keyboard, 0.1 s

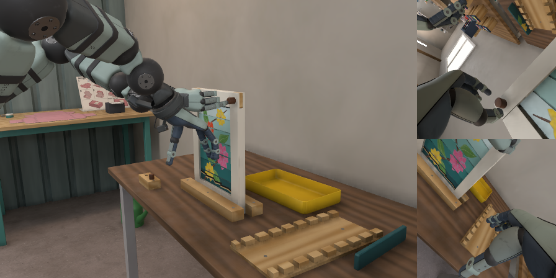R -43 202 754, 0 100 0, 87 0 50, 81, tips 13 -10 103, 18 89 104, 3 90 105, -11 90 102. L 26 104 933, 87 0 50, -50 -1 87, 18, tips 13 -18 105, 13 -60 106, 6 -36 62, -8 -34 55. Base. Camera 422, -1 21 98, 100 3 0

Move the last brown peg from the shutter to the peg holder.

L> d4
